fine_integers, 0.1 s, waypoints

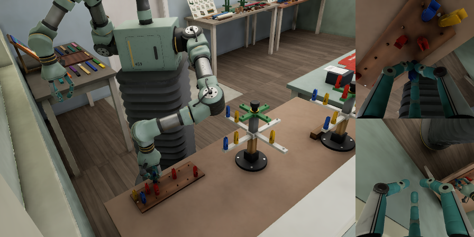R 369 -299 363, 0 0 -100, 37 93 0, 26, tips 0 -21 146, 18 10 146, -19 10 147. L 488 78 46, 0 0 -100, 54 -84 0, 5, tips 0 8 145, 10 -5 146, -12 -6 145. Base. Camera 1203 400 829, -81 -21 -55, -18 98 -10
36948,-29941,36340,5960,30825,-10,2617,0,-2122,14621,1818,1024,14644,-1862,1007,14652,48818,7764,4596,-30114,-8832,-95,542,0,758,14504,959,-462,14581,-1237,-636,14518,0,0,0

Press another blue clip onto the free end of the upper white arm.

36953,-29943,36338,5962,30830,-13,2507,0,-2035,14544,1823,1037,14640,-1877,1025,14670,48850,7957,5161,-30212,-8656,-38,0,0,-286,13905,-791,437,13431,362,164,13568,-1,-24,-10
